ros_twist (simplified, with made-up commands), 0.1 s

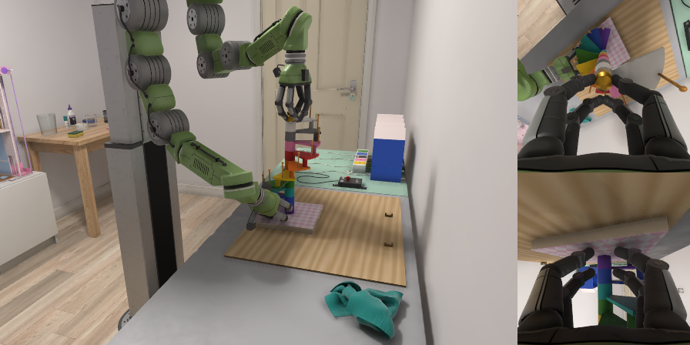R 467 -146 830, 20 76 -61, -97 26 0, 27, tips 18 -20 146, 18 23 146, -18 22 146, -18 -22 146. L 500 -90 1122, 0 0 -100, 56 83 1, 18, tips 18 17 147, 18 -18 146, -18 -5 146, -18 5 146. Base. Camera 761 -1157 1310, -32 89 -31, 94 33 -1

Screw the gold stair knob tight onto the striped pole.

right_twist: {linear: {x: 0.000, y: 0.000, z: 0.000}, angular: {x: 0.00, y: 0.00, z: 0.00}}
right_gripper: {position: 0.028}
right_thumb: {thumb_x: 0.000, thumb_y: 0.000, thumb_z: 0.000}
right_index: {index_x: 0.000, index_y: 0.000, index_z: 0.000}
right_middle: {middle_x: 0.000, middle_y: 0.000, middle_z: 0.000}
right_ring: {ring_x: 0.000, ring_y: 0.000, ring_z: 0.000}
left_twist: {linear: {x: -0.028, y: -0.022, z: -0.008}, angular: {x: -0.01, y: 0.02, z: -2.03}}
left_gripper: {position: 0.004}
left_thumb: {thumb_x: 0.000, thumb_y: 0.000, thumb_z: 0.000}
left_index: {index_x: 0.000, index_y: 0.000, index_z: 0.000}
left_middle: {middle_x: 0.000, middle_y: 0.000, middle_z: 0.000}
left_ring: {ring_x: 0.000, ring_y: 0.000, ring_z: 0.000}
cmd_vel: {linear: {x: 0.000, y: 0.000}, angular: {z: 0.00}}
